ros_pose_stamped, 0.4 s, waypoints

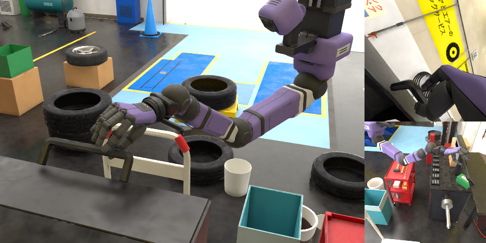R 852 -50 1552, 81 -10 -57, 57 28 77, 35, tips 16 19 123, 20 67 123, 4 71 122, -12 71 119, -27 72 108. Base. Camera 1248 530 1971, -65 -60 -46, -68 73 1
pose: {position: {x: 0.8519, y: -0.0502, z: 1.5517}, orientation: {x: 0.550, y: 0.695, z: 0.241, w: 0.395}}
gripper: {position: 0.0348}
thumb: {thumb_x: 0.0157, thumb_y: 0.0187, thumb_z: 0.1226}
index: {index_x: 0.0199, index_y: 0.0665, index_z: 0.1232}
middle: {middle_x: 0.0038, middle_y: 0.0705, middle_z: 0.1220}
ring: {ring_x: -0.0119, ring_y: 0.0709, ring_z: 0.1195}
little: {little_x: -0.0274, little_y: 0.0723, little_z: 0.1078}
base: {forward: 0.0000, left: 0.0000, turn_left: 0.000}

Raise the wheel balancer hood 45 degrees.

pose: {position: {x: 0.7952, y: -0.0432, z: 1.5911}, orientation: {x: 0.550, y: 0.697, z: 0.240, w: 0.393}}
gripper: {position: 0.0613}
thumb: {thumb_x: 0.0149, thumb_y: 0.0093, thumb_z: 0.1217}
index: {index_x: 0.0209, index_y: 0.0845, index_z: 0.1232}
middle: {middle_x: 0.0038, middle_y: 0.0855, middle_z: 0.1230}
ring: {ring_x: -0.0129, ring_y: 0.0854, ring_z: 0.1197}
little: {little_x: -0.0276, little_y: 0.0864, little_z: 0.1050}
base: {forward: 0.0001, left: 0.0000, turn_left: 0.000}
